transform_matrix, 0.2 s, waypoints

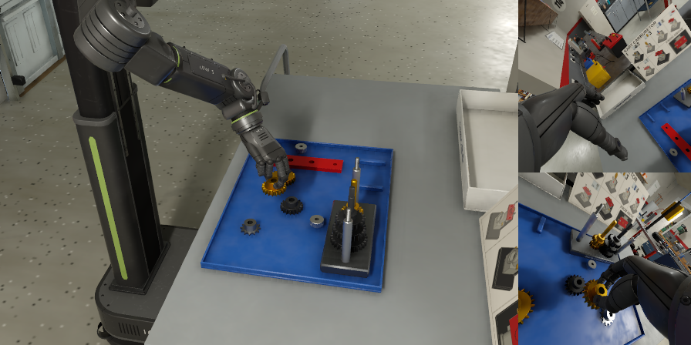R 432 -349 87, 3 -2 -100, 81 -58 3, 17, tips 13 26 104, 20 56 105, 5 55 105, -8 36 47, -18 34 43. L 500 -102 486, 0 0 -100, -100 0 0, 81, tips 13 10 103, 18 -89 104, 3 -90 105, -11 -90 102, -24 -88 86. Base. Camera 644 -1302 797, -20 79 -58, 98 22 -4
right matrix: 0.585 0.811 0.027 0.432 0.811 -0.585 -0.017 -0.349 0.003 0.032 -0.999 0.087; gripper: 0.017; thumb: 0.013 0.026 0.104; index: 0.020 0.056 0.105; middle: 0.005 0.055 0.105; ring: -0.008 0.036 0.047; little: -0.018 0.034 0.043
left matrix: 0.000 -1.000 -0.002 0.500 -1.000 0.000 0.002 -0.102 -0.002 0.002 -1.000 0.486; gripper: 0.081; thumb: 0.013 0.010 0.103; index: 0.018 -0.089 0.104; middle: 0.003 -0.090 0.105; ring: -0.011 -0.090 0.102; little: -0.024 -0.088 0.086
base: 0.000 0.000 0.000

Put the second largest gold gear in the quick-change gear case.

right matrix: 0.605 0.796 0.028 0.487 0.796 -0.605 -0.019 -0.368 0.002 0.034 -0.999 0.117; gripper: 0.003; thumb: 0.014 0.039 0.100; index: 0.019 0.049 0.103; middle: 0.005 0.048 0.103
left matrix: 0.000 -1.000 -0.001 0.500 -1.000 0.000 0.001 -0.102 -0.001 0.001 -1.000 0.486
